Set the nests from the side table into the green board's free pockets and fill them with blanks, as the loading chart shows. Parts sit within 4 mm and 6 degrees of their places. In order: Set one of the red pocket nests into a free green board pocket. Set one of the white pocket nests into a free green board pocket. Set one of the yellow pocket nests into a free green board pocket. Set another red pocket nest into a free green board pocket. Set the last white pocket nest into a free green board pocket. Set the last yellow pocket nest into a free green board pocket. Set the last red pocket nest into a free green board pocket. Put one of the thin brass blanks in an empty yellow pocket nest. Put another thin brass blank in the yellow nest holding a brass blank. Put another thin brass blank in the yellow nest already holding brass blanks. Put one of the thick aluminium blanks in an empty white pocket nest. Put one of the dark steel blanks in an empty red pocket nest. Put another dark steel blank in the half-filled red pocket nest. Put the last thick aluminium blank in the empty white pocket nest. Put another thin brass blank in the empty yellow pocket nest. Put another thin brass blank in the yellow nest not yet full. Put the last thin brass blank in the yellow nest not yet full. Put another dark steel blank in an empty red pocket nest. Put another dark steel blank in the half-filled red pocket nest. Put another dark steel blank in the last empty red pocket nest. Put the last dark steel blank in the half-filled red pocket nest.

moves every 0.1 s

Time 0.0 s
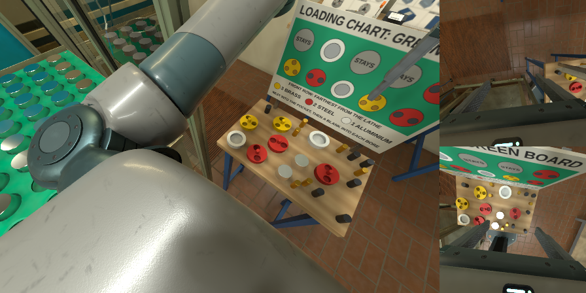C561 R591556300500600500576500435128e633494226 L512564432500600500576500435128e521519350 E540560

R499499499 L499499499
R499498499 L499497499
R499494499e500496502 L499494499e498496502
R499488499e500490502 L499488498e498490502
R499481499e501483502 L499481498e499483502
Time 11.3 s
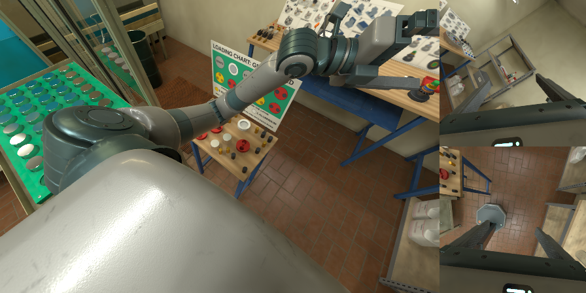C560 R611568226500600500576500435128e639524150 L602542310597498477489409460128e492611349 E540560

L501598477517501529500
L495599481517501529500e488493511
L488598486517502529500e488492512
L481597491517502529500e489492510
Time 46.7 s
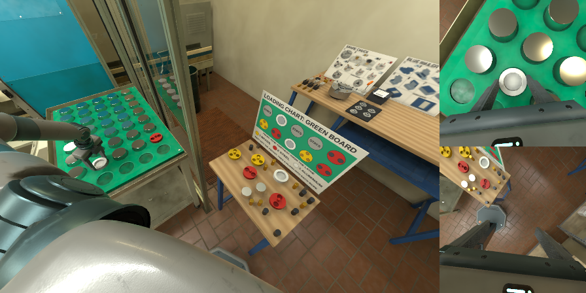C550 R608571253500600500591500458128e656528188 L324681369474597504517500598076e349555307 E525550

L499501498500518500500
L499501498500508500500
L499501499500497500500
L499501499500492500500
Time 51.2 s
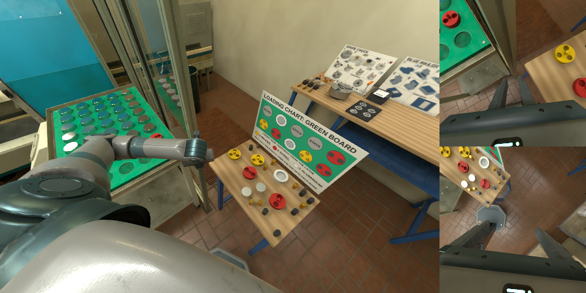C551 R608571253500600500591500458128e656528188 L470663355491592539597500523029e394605334 E525550

L575498509503516500500e564516522
L574498511502516500500e563510521
L574498512502515500500e562507518
L574498514502515499500e561504516
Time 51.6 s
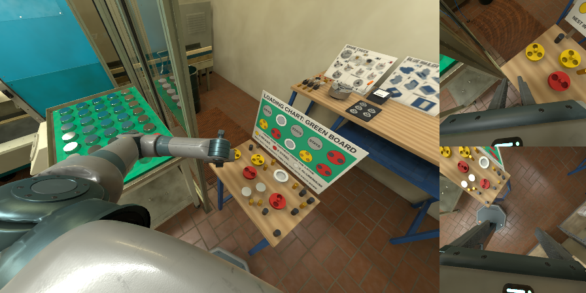C551 R607571253500600500591500458128e656528188 L497663359498590543600501504029e415610341 E525550

L574498515503515499500e560502513
L574498515503514499500e559500511
L574498515502514499500e558497510
L573498515502513499500e557495508
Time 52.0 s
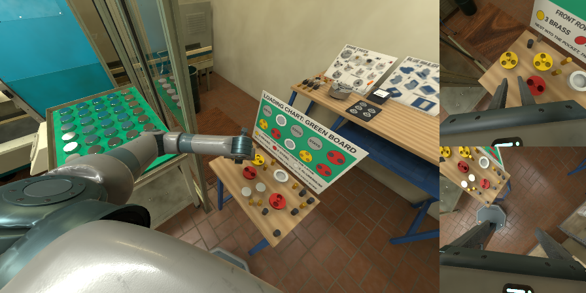C551 R607571253500600500591500458128e656528187 L521663364505589545599500488029e434610345 E525550

L571499515502513499500e555494506
L565502514502511499500e551495502
L556505513501509499500e544497499
L541508509501506499500e534499497
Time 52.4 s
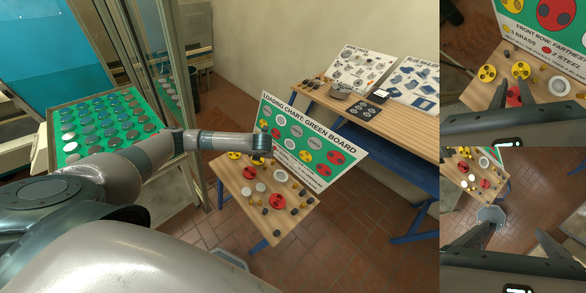C551 R607571253500600500591500458128e655528187 L543664369511589545597501476029e451608346 E525550

L526510506e522501497
L513510503
hold
hold
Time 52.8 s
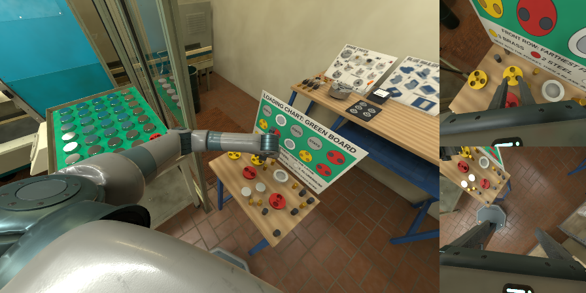C551 R607571253500600500591500458128e655528188 L550667371512588545596501473029e457609346 E525550

hold
hold
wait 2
L497499500
L497500500
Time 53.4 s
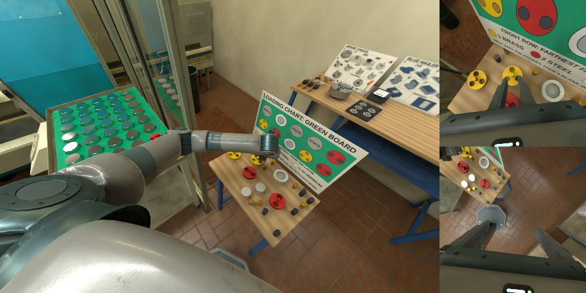C551 R607571253500600500591500458128e655528187 L550667371513588545596500473029e457609346 E525550

L497500500
hold
hold
hold
L499504502
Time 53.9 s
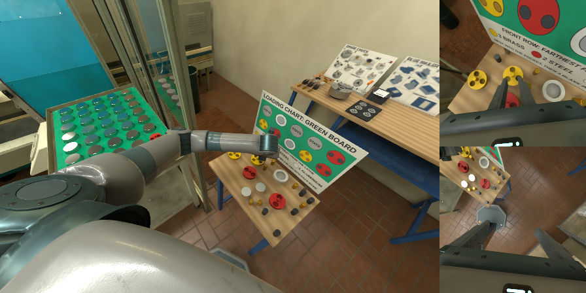C551 R607571253500600500591500458128e655528187 L550667371513588545596500473029e457609345 E525550

L500510506
L501519510
L502524513
L503526514
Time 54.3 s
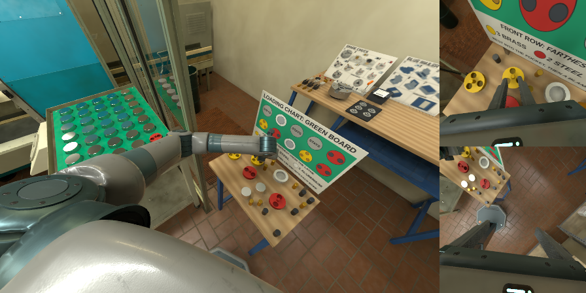C551 R607571253500600500591500458128e655528187 L551674374512588545596500473029e457611344 E525550

L503524514
L502520511
L501516508
L500511505
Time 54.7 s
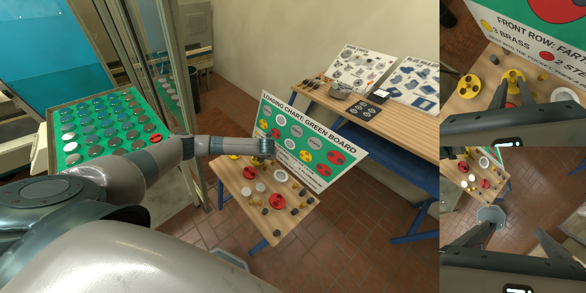C551 R607571253500600500591500458128e655528187 L552680378512588545596500473029e459613343 E525550

L500506503
hold
hold
L499500500
L498500500500500500471
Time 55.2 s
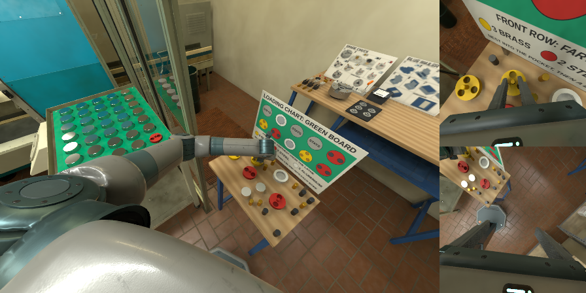C551 R607571253500600500591500458128e655528187 L552682378513588545596500473029e459613342 E525550

hold
hold
L499499499
L499498499
L499494499
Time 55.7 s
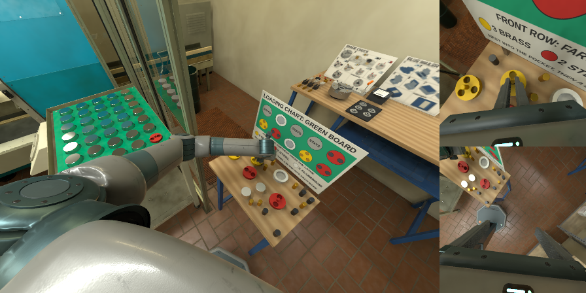C551 R607571253500600500591500458128e655528187 L552682378512588545596500473013e459613342 E525550

L498489498500500499500e500494504
L498480497e498490507
L497473495
L497468494
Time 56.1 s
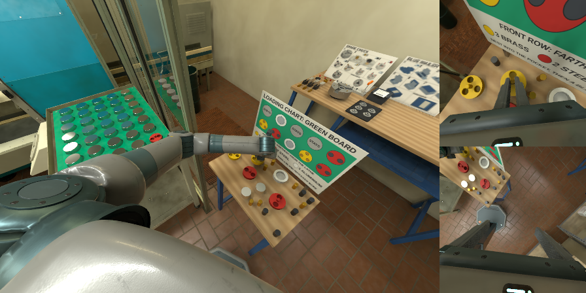C551 R607571253500600500591500458128e655528187 L552677378513588545596500473013e458611344 E525550

L497466494
L497471496
L498477497
L498486498
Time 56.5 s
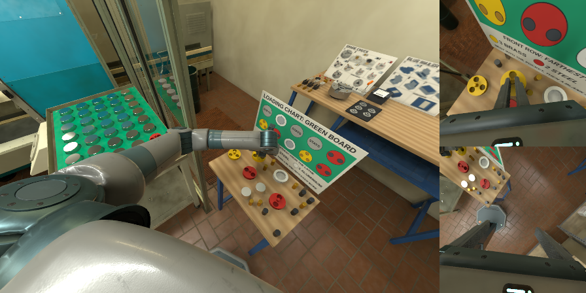C551 R607571253500600500591500458128e655528187 L551668376513588545596500473013e457608346 E525550

hold
hold
hold
hold
L498494499
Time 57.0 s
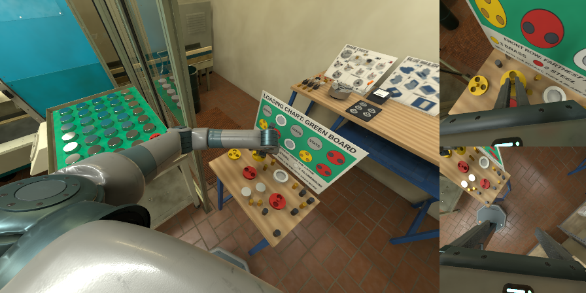C551 R607571253500600500591500458128e655528187 L551666376513588545596500473013e457608346 E525550

L496490498
L488483496
L477480492500499500500
L462481488500497500500e470495506
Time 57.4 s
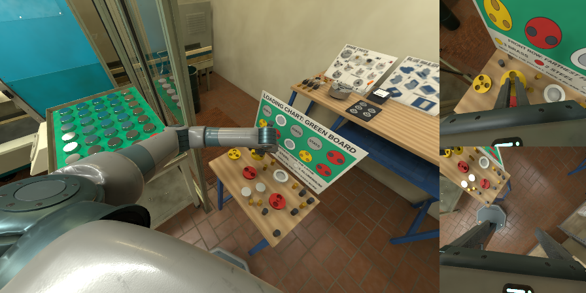C551 R607571253500600500591500458128e655528187 L547661375513588545596500473013e454606347 E525550

L448485485500496500500e459498504
L437491482500494500500e450500501
L431495481500494500500e444503497
L427498480500493501500e442503494
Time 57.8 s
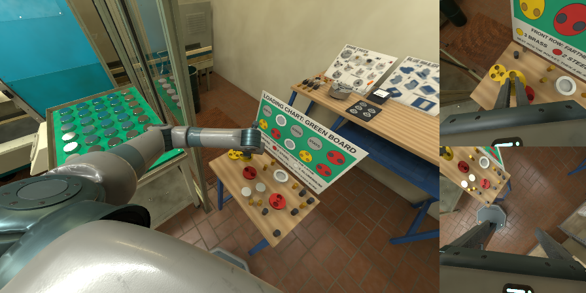C551 R607571253500600500591500458128e655528187 L531659370511588546598499478013e439606348 E525550

L426500480500493501500e441501492
L426500481499492501500e440499490
L426500482499492500500e438496487
L425500483499491500500e437494485
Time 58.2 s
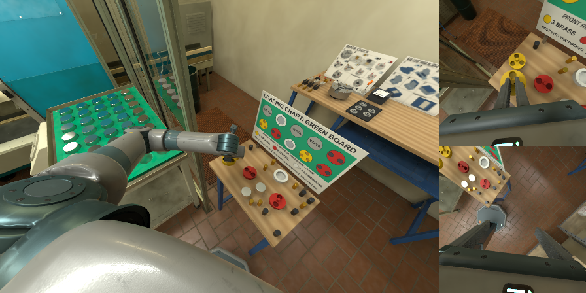C551 R607571253500600500591500458128e656528187 L505658364507588547599499487013e420606345 E525550

L425500485500491500500e436490483
L425500486500491501500e436486481
L425500488500492501500e436481479
L425500491500492501500e435477476
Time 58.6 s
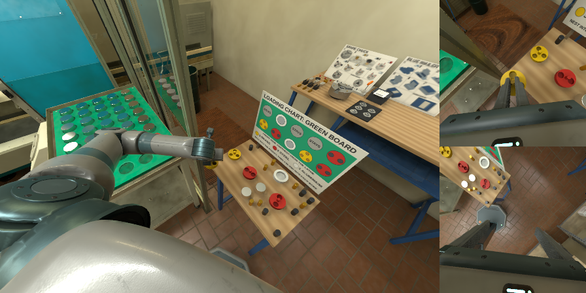C551 R607571253500600500591500458128e656528187 L482659359502588547600500496013e399602339 E525550

L425500494500491500500e434471474
L424499498500491500500e436465472
L425499501500491500500e438459471
L425499503500491500500e441454469
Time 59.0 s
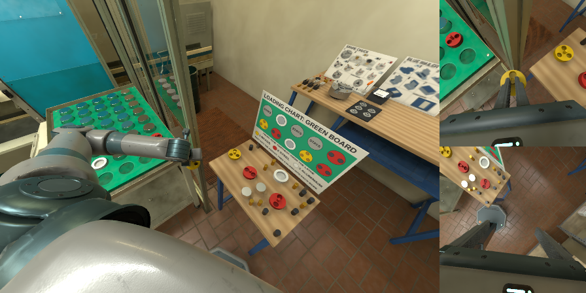C551 R608571253500600500591500458128e656528187 L458659359498588547600499506013e378592330 E525550

L425499504500491501500
L425499503500491501500
L425499501500491501500
L425499498500491500500
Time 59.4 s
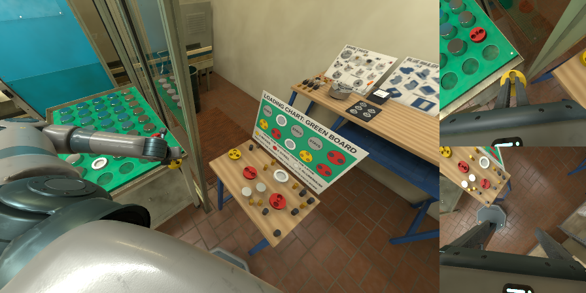C551 R608571253500600500591500458128e656528188 L437659360493588546599500515013e361576319 E525550

L425499495500491500500
L426499491500491500500
L426498488500491500500
L427498485500491500500
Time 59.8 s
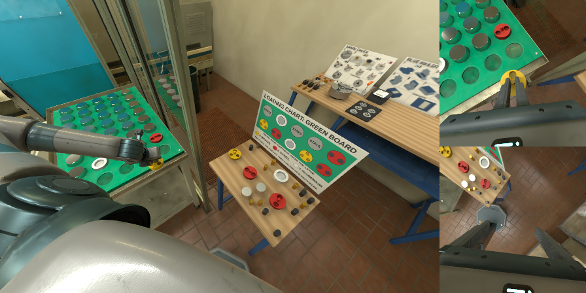C550 R608571253500600500591500458128e656528188 L410659358488588546596500526013e350557308 E525550

L427499483500491500500
L427499481500492500500
L428499479500492500500e492452472
L428498478499492501500
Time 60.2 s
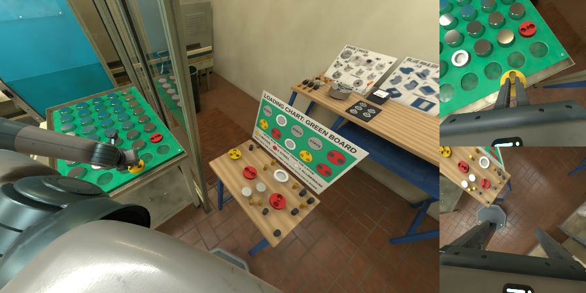C550 R608571253500600500591500458128e656528188 L387659352484588544594499535013e346539299 E525550

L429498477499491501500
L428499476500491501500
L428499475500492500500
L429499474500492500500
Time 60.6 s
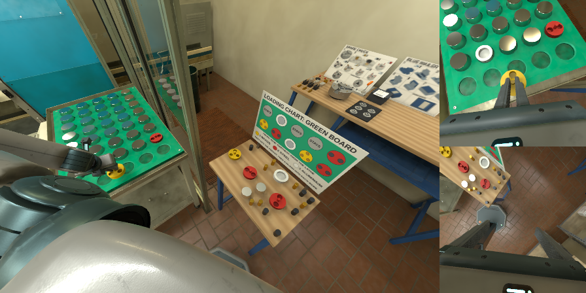C550 R608571253500600500591500458128e656528188 L364659345480588543590500544013e345527291 E525550

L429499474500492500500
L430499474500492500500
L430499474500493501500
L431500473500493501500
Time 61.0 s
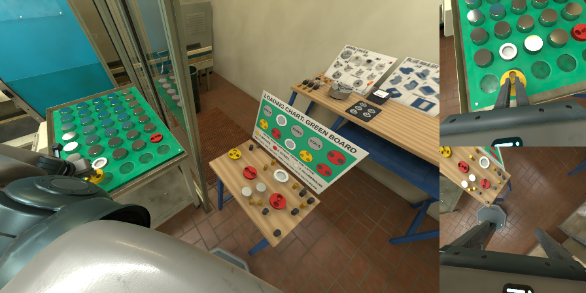C550 R608571253500600500591500458128e656528188 L342659338477588541586499551013e345521284 E525550

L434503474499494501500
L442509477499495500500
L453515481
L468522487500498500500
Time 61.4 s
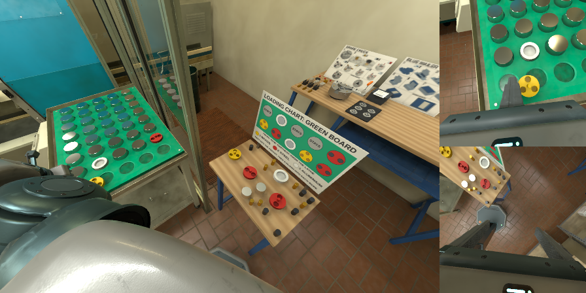C550 R608571254500600500591500458128e657528188 L323663331475589539583500555000e343522278 E525550

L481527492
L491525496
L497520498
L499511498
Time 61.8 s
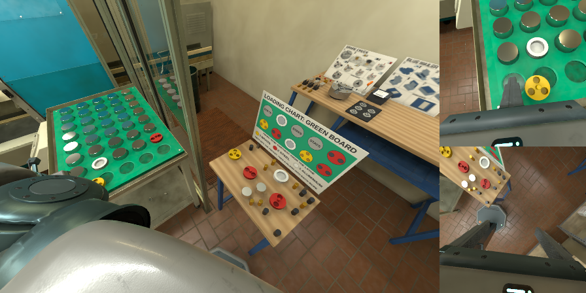C550 R608571254500600500591500458128e657528188 L320670330474588539583499556000e341530277 E525550

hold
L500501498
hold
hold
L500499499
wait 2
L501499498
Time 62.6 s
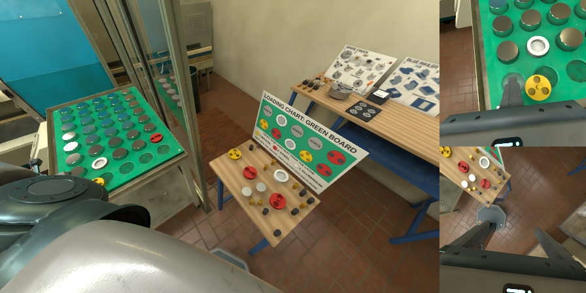C550 R608571254500600500591500458128e657528188 L320672330474588539583500556000e341531277 E525550

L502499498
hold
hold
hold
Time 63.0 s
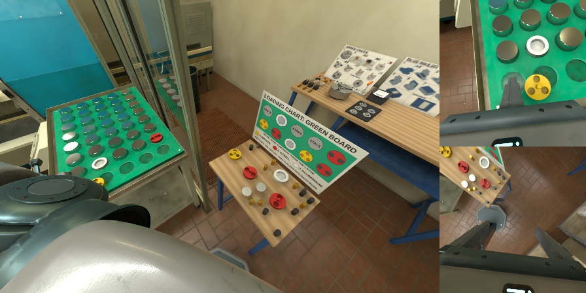C550 R608571254500600500591500458128e657528188 L320672330474588539583500556000e341531277 E525550

L501494499500500500528
L502489499
L508482499
L516478500
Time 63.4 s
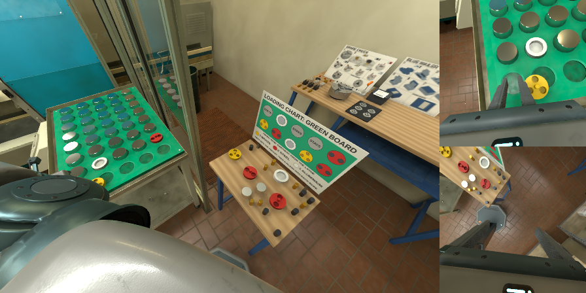C550 R608571254500600500591500458128e657528188 L322668330474588539583500556028e341529277 E525550

L529480499499499499500
L540484499497497498500
L546491499497497497500e508486520
L545496500497497498500e506492519
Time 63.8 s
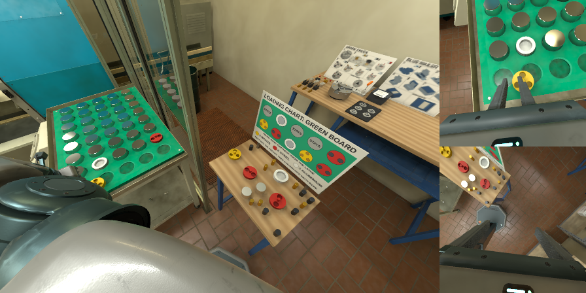C550 R608571254500600500591500458128e657528188 L332664330475590536582500558028e343523280 E525550

L536499500e504498515
L525499500
L513499499
L506499499500500499500
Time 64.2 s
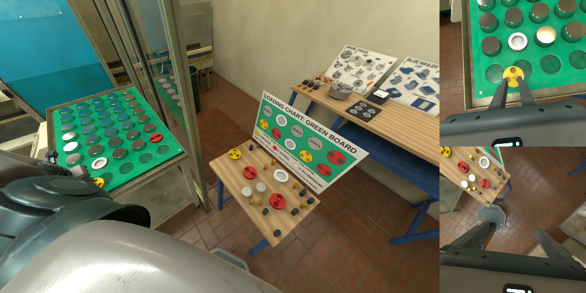C550 R608571253500600500591500458128e656528188 L341664330475590534581500559028e344522284 E525550

hold
hold
hold
L498504501
L496509504
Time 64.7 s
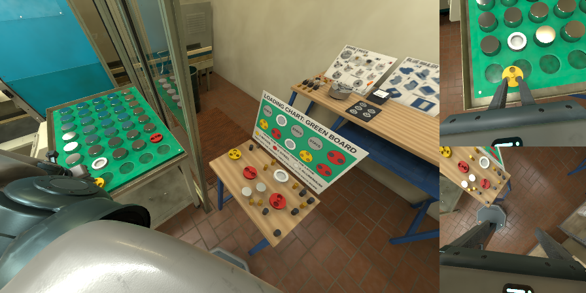C550 R608571253500600500591500458128e656528188 L342664330476591534581500559028e344522284 E525550

L494516506
L493520508
L493522509
L494521508
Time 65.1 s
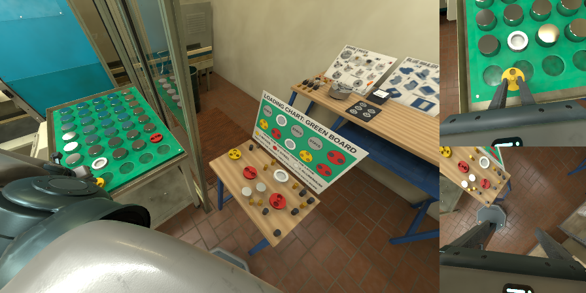C550 R608571253500600500591500458128e657528188 L340670333476591534581499559028e344528287 E525550

L495517506
L496513504
L497508503
L499505501
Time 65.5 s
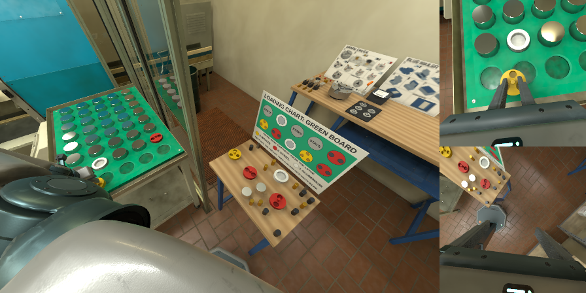C550 R608571253500600500591500458128e657528188 L338675335476591534581499559028e344533289 E525550

hold
hold
hold
L500499499500500500472
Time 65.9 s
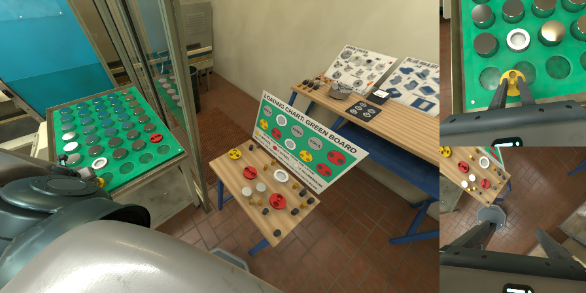C550 R608571253500600500591500458128e657528188 L338676335476591534581500559028e343534290 E525550

hold
hold
hold
L500497499
L500494499
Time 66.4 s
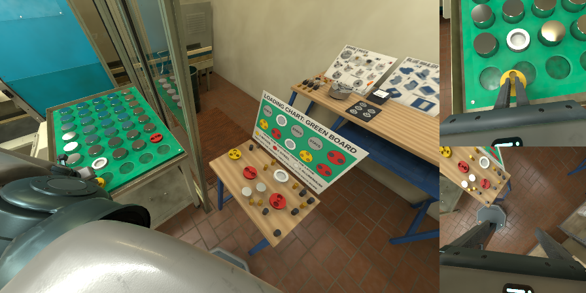C550 R608571253500600500591500458128e657528188 L338676335476591534581500559013e344533290 E525550

L500488499
L500482498
L500479498
L501478498
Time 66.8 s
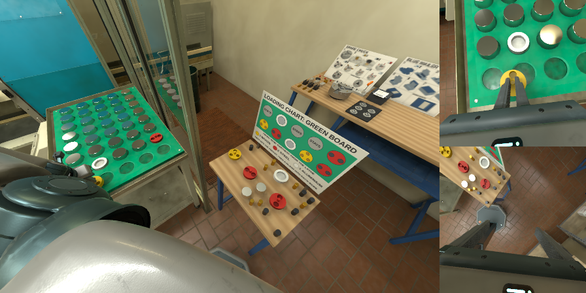C550 R608571253500600500591500458128e657528188 L338671335476591534581500559013e344530288 E525550

L500481499
hold
hold
hold
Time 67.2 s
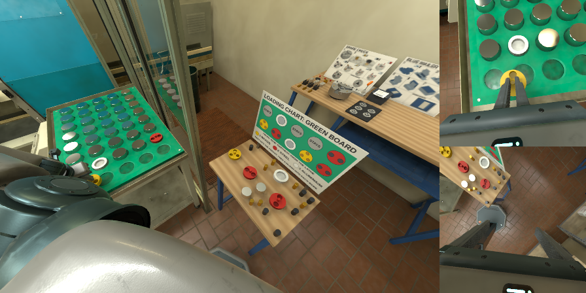C550 R608571253500600500591500458128e657528188 L338667335476591534581500559013e344526287 E525550

hold
L497499498
L493499496
L485499493
L478499491
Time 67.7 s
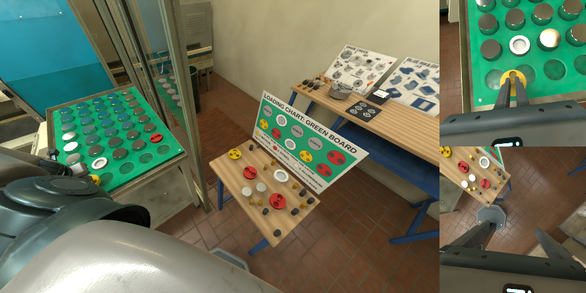C550 R608571253500600500591500458128e657528188 L336667335476591534581499559013e344525286 E525550

L469499488
L463501486500500501500
L464505487
L470509488
